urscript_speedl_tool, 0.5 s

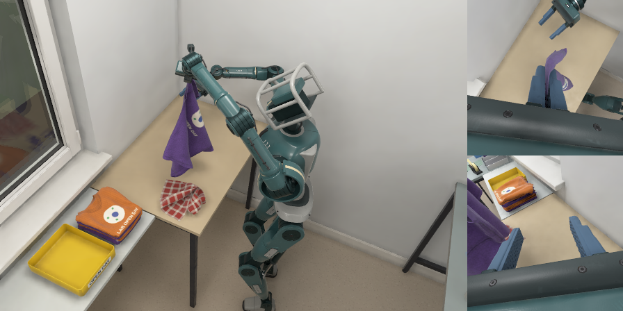R -143 1324 1735, -70 37 -61, -65 -1 76, 66. L -113 1043 1503, -10 78 62, 98 19 -7, 3. Base. Camera 1649, 5 70 71, 100 -7 0

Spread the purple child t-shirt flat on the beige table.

speedl(in_tool([0.001, 0.002, 0.001, 0.12, 0.05, -0.06]), a=5) # right
rq_move(101) # right
speedl(in_tool([0.010, -0.008, 0.006, 0.03, 0.10, -0.44]), a=5) # left
rq_move(243) # left
set_base([0.000, 0.000, 0.000])
